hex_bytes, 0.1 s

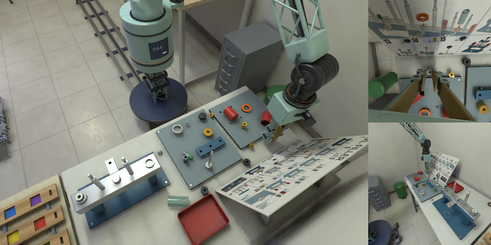R 348 733 422, 0 100 0, -94 0 -34, 19. Base. Camera 764, 0 83 56, 100 0 0

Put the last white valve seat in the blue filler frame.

7FF83E782800800800F00800800800
